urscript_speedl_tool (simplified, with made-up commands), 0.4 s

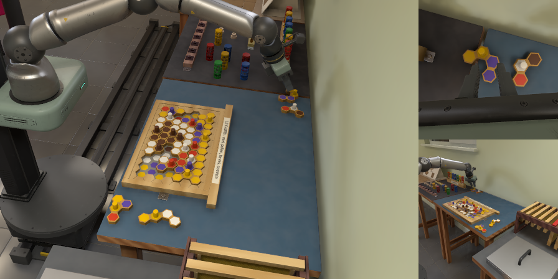R 296 715 1084, 49 87 12, 22 2 -97, 26. Base. Camera 779, 4 67 74, 100 -6 0

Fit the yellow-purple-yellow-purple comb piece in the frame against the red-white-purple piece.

speedl(in_tool([0.058, -0.025, 0.063, 0.01, 0.11, -0.06]), a=5)
rq_move(195)
set_base([0.000, 0.000, 0.000])
